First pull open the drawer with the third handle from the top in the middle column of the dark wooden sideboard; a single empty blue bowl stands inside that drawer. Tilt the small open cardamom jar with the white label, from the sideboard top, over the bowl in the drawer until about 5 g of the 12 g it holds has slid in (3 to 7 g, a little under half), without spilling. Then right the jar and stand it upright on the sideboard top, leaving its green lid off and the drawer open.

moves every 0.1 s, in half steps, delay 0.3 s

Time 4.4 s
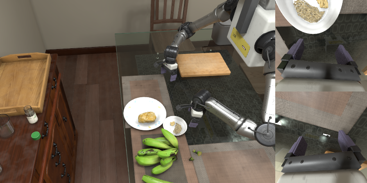C545 R555756540496599486449510586094e591716621 L581756452493599509509492599094e646710394

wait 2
L493498503501500503500
L487496505501498506500
L478492511502496508500e486498503
L469488517504496512500e480494501
L459484520504496515500e474494502
L451480525506494519500e471494504
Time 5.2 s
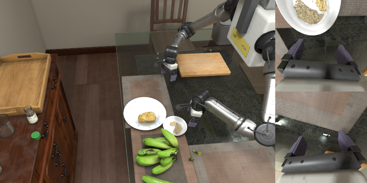C545 R555756540496599486449510586094e591716621 L580755452491599509509492599094e646710394

L445474530507494522500e465492505
L439468536510494524500e461488504
L431460540512494528500e457486507
L426452544513494531500e451482508
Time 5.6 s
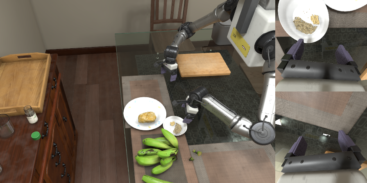C545 R555756540496599486449510586094e591716621 L571752457478597512506489599094e641709395

L424444550514494532500e447480510
L424436554518496534500e445474509
L423428559519500535500e443468509
L425420563521502536500e440462510
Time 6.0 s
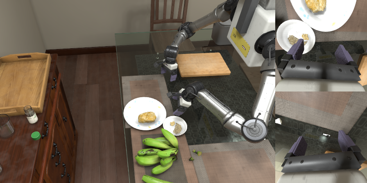C545 R555756540496599486449510586094e591716621 L556743466459589518505483598094e632706396

L429412568523504538500e437456510
L437404571523508538500e436448512
L444398573524512536500e438442513
L452394576524516536500e439436514
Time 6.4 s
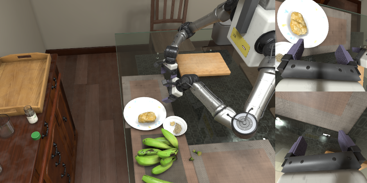C545 R555756540496599486449510586094e591716621 L542730476441576527509473596094e619700399

L463396579523520533500e441430515
L474394579523524530500e445424516
L485396577520528528500e450418516
L496400573516530526500e454412517
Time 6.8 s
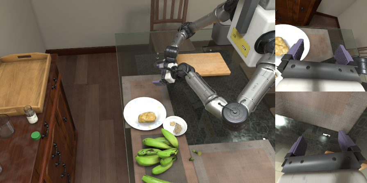C545 R555756540496599486449510586094e591716621 L529707493426549545527461588094e606688401

L506408569514532522500e460406516
L515416566509536518500e466402518
L522424559504538515500e473400518
Re500500500 L528434551499538512500e479400520
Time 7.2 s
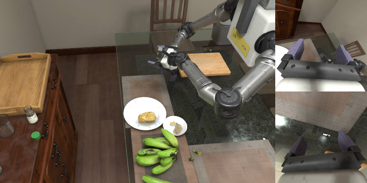C545 R555756540496599486449510586094e591716621 L527686509429528565552458575094e595672405

L532446542494536508500e487398523
L532452534490534508500e494400520
L532466524485532504500e500402522
L531470514480530501500
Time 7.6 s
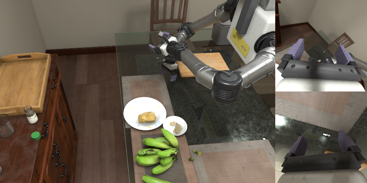C545 R555756540496599486449510586094e591717621 L531671521446520582573463557094e589652408

L529480503477526499500
L526484494475522497500
L522486486472518495500e522414520
L519488479470516494500e527418521
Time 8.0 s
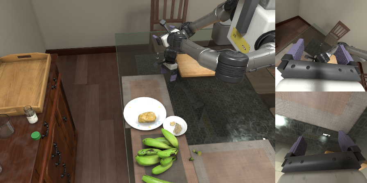C545 R555756540496599486449510586094e591716621 L538664525465529589585470543094e589631413

L515490474470510494500e528424522
L512490469472506495500
L508490467472504495500
L508492464475502495500
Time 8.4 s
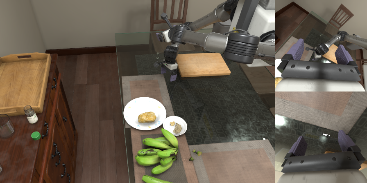C545 R555756540496599486449510586094e591716621 L542662522477547585589475537094e593614417

L505490465476500496500e528454512
L504490466479500495500
L502490470481498496500
L501492474482498497500
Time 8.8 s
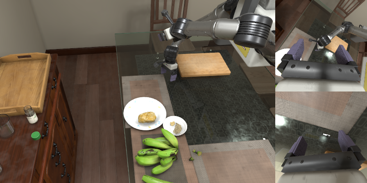C545 R555756540496599486449510586094e591716621 L544660515481563576589479540094e600600421

L501492477487496498500
L503494482491498499500
L502496489494498498500
hold
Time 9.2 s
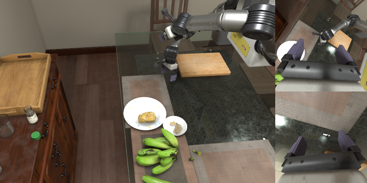C545 R555756540496599486449510586094e591716621 L545658509482573566588482543094e605593423

L498500499
hold
hold
hold
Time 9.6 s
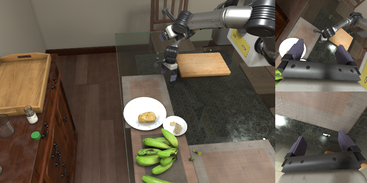C545 R555756540496599486449510586094e591716621 L545657507482575564587483545094e607590425

R503498499497502501500
R509496501492504502500
R518490505484508501500
R526484511479512502500
R538476519472516505500
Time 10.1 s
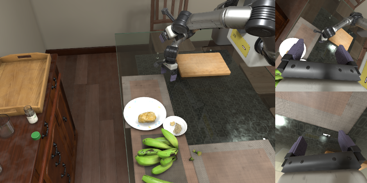C545 R555756540496599485450511586094e591716621 L545657507482575564587483545094e607590424

R546470529468518504500
R555462543466520503500
R560458554468518504500
R559458555472516505500
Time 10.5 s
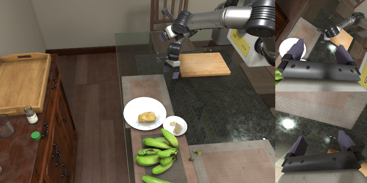C545 R561752542492596472456522587094e598716629 L545657506482575564587483545094e607590424

R552464551476514503500
R537474538483510503500
R522484525489504502500 L500500500
R510492510
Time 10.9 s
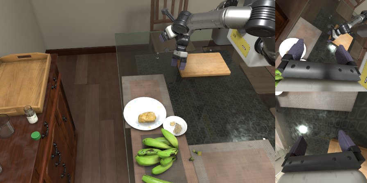C545 R572744553485587453467540585094e614710648 L545657507482575564587483545094e607590424

hold
hold
R498500499
hold
